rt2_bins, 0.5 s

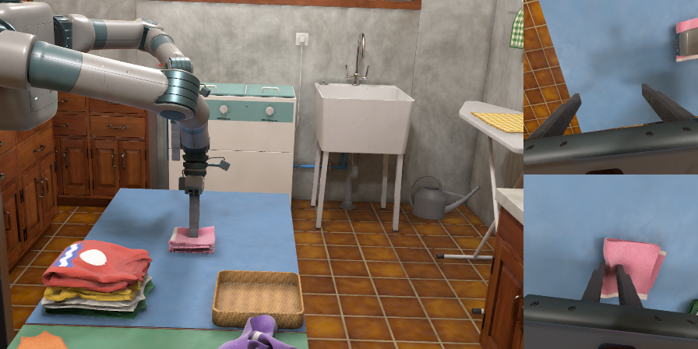R 498 85 800, 1 -20 -98, 5 -98 20, 24. L 422 334 971, 0 0 -100, -2 -100 0, 126. Base. Camera 688 -1511 1476, 0 96 -30, 100 1 3

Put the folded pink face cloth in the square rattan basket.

0 128 123 129 106 127 128 233 128 128 128 128 128 128 4 128 128 128
